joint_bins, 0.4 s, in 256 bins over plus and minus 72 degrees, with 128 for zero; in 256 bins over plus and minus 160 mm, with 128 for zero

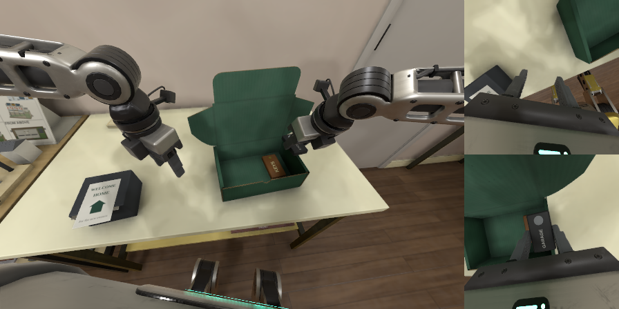R joints 105 45 -108 120 75 -63 57, 452 -125 127, 39 16 -91, 38 -92 0, 43. L joints 120 58 -117 134 101 -75 47, 318 191 140, 2 -7 -100, -41 -91 5, 57. Torso joints 346. Base. Head 8 49. Camera 117 11 436, 65 9 -75, 14 -99 0

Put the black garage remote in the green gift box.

126 101 132 127 124 120 158 87 128 128 128 128 128 128 128 131 128 128 128 128 128 128
